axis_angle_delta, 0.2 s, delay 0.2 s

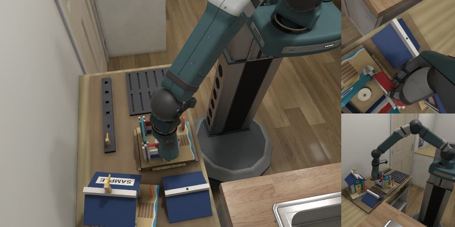R 350 -493 1021, -55 -16 -82, 82 7 -57, 3, tips 15 38 124, 22 56 125, 4 54 125. Base. Camera 716 -543 1741, -54 11 -83, 19 98 1

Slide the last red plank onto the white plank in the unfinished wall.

position: -0.4 -0.2 -0.5; rotation: -0.10 0.39 -0.92 0.1; gripper: 0.0; thumb: 0.0 0.4 -0.1; index: 0.0 -0.2 -0.1; middle: 0.0 -0.2 -0.1
base: 0.0 0.0 0.0
